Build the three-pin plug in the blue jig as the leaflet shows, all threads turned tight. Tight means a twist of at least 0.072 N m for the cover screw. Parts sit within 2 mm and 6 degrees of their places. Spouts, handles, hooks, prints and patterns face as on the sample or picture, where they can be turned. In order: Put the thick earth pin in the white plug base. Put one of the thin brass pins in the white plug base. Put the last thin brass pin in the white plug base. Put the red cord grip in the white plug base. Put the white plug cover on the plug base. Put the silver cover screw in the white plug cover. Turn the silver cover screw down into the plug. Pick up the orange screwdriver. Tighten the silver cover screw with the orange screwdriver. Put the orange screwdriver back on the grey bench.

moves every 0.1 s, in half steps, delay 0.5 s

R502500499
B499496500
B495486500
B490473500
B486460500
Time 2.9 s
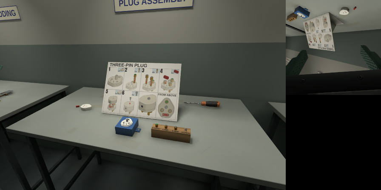C522 R347527400576552538442528577110e346442320

B483451500
R503498498 B481446500
B480444500
B481446500
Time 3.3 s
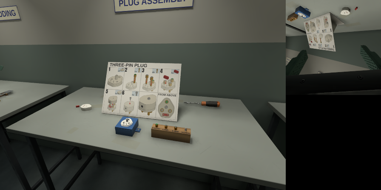C522 R349528398576552538443528577110e348442319

B483452500
B486461500
B490472500
B495485500
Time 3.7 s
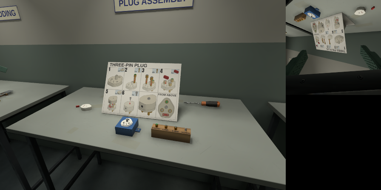C522 R371527381576552538442528577110e370442301

hold
hold
hold
hold
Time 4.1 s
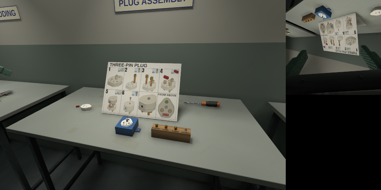C522 R385527369576552538442528577110e383442291

hold
hold
hold
R510504501499504503460
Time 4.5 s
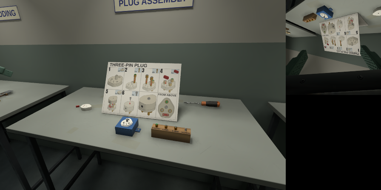C522 R386527369576552538442528577110e386442288

R520512501497508507460
R533524506495514511460
R544534509494522516500
R558546511491532523460
R568556512491538530460
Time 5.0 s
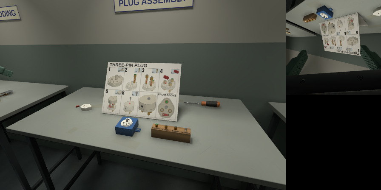C522 R387527368576552538443528577110e386442288

R576562512494544533460
R579564510496548537500
R577564511500550539500
R576560512504550538500
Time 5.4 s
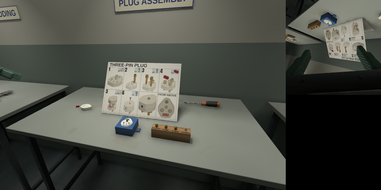C522 R394534370575562525451526583074e387443294

R576556512507550536500
R576552512509550535500
R576546516513550534500
R578542520517552532500
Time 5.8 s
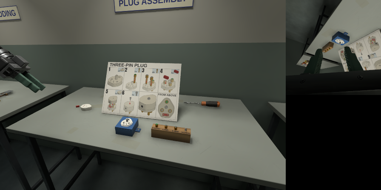C522 R411548373559580498477520595030e393446305

R583538519518552531500
R587536518520552530500
R594530518523554528500
R602526518527556525500
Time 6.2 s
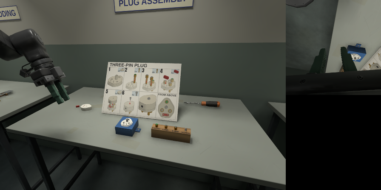C522 R426559376534593485506514599030e401448312

R611520514527556523500
R620516510528556520500
R629514505530556516500
R636510498532556515500
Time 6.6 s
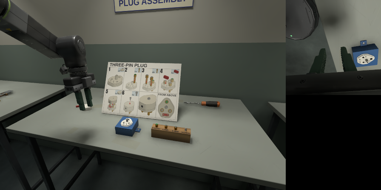C522 R444568381505599490543507590030e415452319

R635504489529554511500
R629500483526550509500
R609500479521542505500
R586498478517532503500
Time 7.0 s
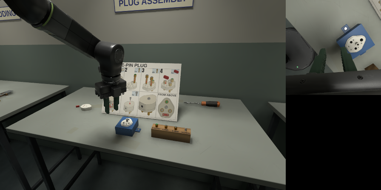C522 R469574384487598513576502564030e432456321

R556498484513520501500
R531498489507512500500
R513498494
R502498499500502500500
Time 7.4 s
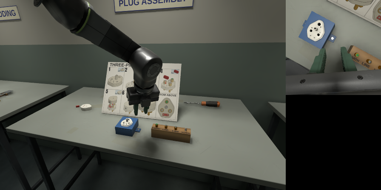C522 R499575383488591539596500528030e450460316

R497498499
hold
hold
hold
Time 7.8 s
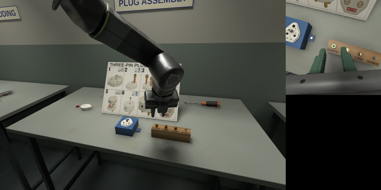C522 R513575379494587550599500511030e457462313

hold
R494496499
hold
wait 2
R497502502
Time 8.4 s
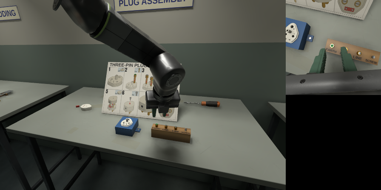C522 R514575379495587550600500510030e457462313

R496508508
R492524520
R490542528
R492552524502500499500
R495554513
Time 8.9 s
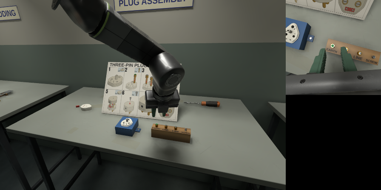C522 R513575379495587550600500510030e457462313

R496542505
R498526501
R497512499
hold
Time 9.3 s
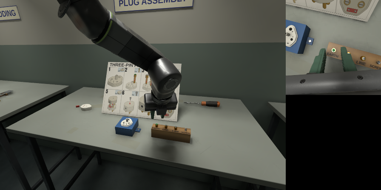C522 R512582384495587550600500510030e459467319

hold
R498498497500498500470
hold
hold
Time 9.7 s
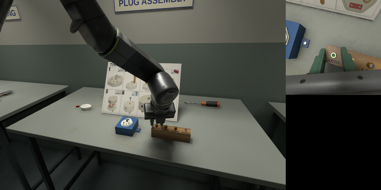C522 R512590385495586550600500510030e462470321

hold
hold
hold
hold
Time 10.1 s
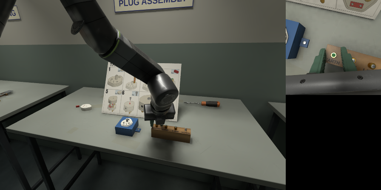C522 R512591385495586550599500511029e462471321

hold
R497492499
R497486499
R497474499
R497462499
R497450499
R494446502
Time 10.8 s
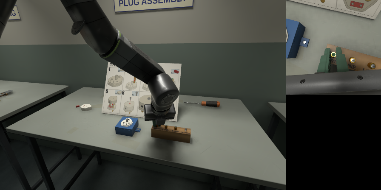C522 R512591385494586550599500511011e462470321

R473448511
R450456522
R427474532
R413488539
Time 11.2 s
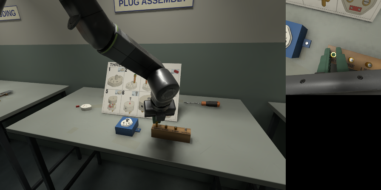C522 R512585385495586550599500511011e459466319

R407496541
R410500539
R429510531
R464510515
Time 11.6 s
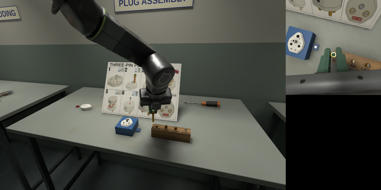C522 R504574389495586550599500511011e450461317

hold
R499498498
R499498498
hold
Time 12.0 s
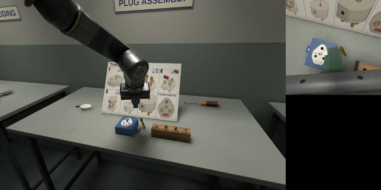C522 R485574398495587550599500511000e440458321

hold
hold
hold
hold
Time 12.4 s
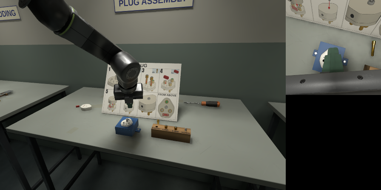C522 R482576399495586550599500511000e440459321

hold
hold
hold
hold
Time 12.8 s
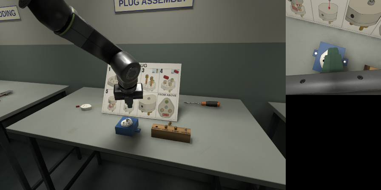C522 R483576399495586550599500511000e440459321

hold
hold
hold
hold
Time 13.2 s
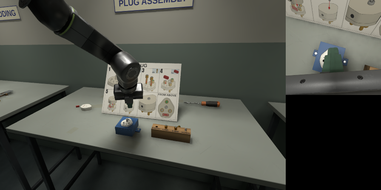C522 R483576399494586550599500511000e440459321

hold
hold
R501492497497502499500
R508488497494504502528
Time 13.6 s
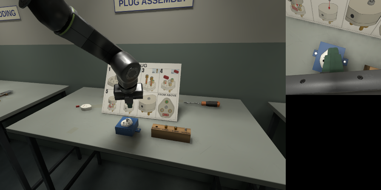C522 R483576399494586550599500511000e440459321

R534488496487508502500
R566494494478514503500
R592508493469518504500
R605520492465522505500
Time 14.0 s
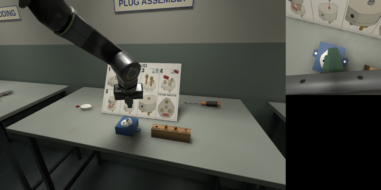C522 R483575399495587550599500510000e440458321

R610526491463524503500
R609526489464524500500
R595524491467522498500
R576520495472518497500
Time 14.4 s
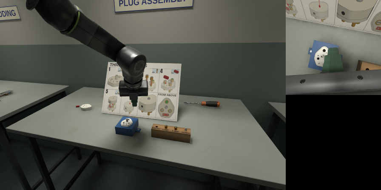C522 R493574398496592538600503502017e445463325

R547512495483512497500
R522504497493506497500
hold
hold
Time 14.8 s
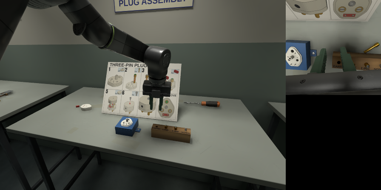C522 R515579397498599515599504486028e456476333

R497500499500500500500
hold
R499498498500500500495
R501498497500502500500
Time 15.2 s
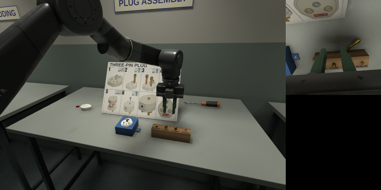C522 R527582396500600500597500475028e463488339

R505500497500508500500
R514504493500522500500
R525508488500536500500
R539512483500550500500
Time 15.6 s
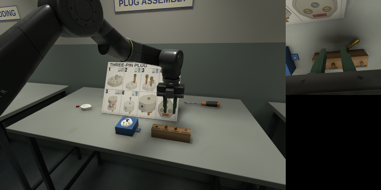C522 R527582396500600500597500475028e463488339

R549516479500562500500
R549522479500566500500
R545526481502564499500
R533528485501554497500
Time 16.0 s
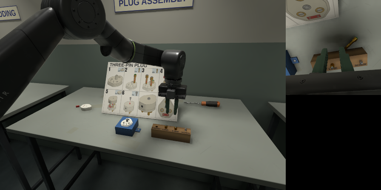C522 R531584395500600500592500460023e465490339

R519528489499542498500
R507518496500526500500
R501508497500514500500
R497500499
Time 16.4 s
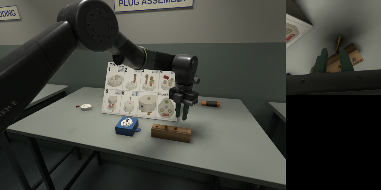C522 R542589391500600500562500422023e472497338

hold
hold
hold
hold
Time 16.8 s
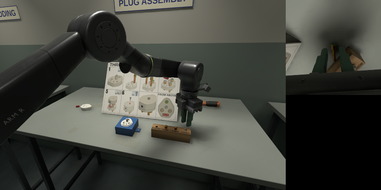C522 R545593389500600500543500410023e475501338

hold
R499496498
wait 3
R496506498
R496516498
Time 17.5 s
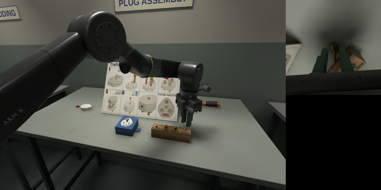C522 R545593389500600500543500410023e474501339

R499532498
R499542498
R496536498
R496520498
R496508498
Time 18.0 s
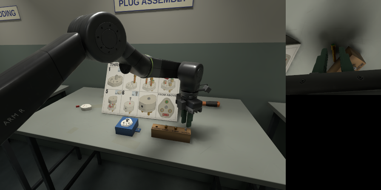C522 R545595389500600499543500410023e475501339

hold
hold
R499498498502502499477
hold
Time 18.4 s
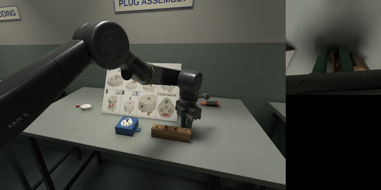C522 R545602389500600500543500410023e476505340

R497498499500500500500
hold
hold
hold
